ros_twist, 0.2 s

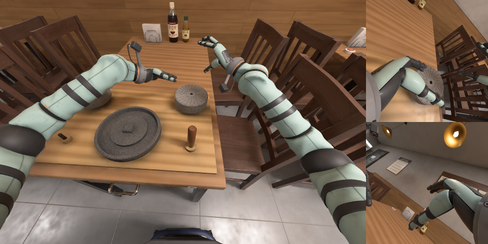R 752 -77 222, 66 59 -47, 40 25 88, 81, tips 13 -10 103, 18 89 104, 3 90 105. L 697 36 164, -11 -96 -25, -87 -3 49, 81, tips 13 10 103, 18 -89 104, 3 -90 105. Base. Head 0 31. Camera 265 0 441, 62 0 -78, 0 -100 0

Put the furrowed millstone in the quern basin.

right_twist: {linear: {x: 0.008, y: -0.039, z: -0.171}, angular: {x: 0.12, y: 1.55, z: -0.10}}
right_gripper: {position: 0.081}
right_thumb: {thumb_x: 0.000, thumb_y: 0.000, thumb_z: 0.000}
right_index: {index_x: 0.000, index_y: 0.000, index_z: 0.000}
right_middle: {middle_x: 0.000, middle_y: 0.000, middle_z: 0.000}
left_twist: {linear: {x: 0.036, y: 0.004, z: -0.070}, angular: {x: 0.73, y: -0.58, z: -0.06}}
left_gripper: {position: 0.081}
left_thumb: {thumb_x: 0.000, thumb_y: 0.000, thumb_z: 0.000}
left_index: {index_x: 0.000, index_y: 0.000, index_z: 0.000}
left_middle: {middle_x: 0.000, middle_y: 0.000, middle_z: 0.000}
cmd_vel: {linear: {x: 0.000, y: 0.000}, angular: {z: 0.00}}
head: {pan: 0.00, tilt: 0.00}
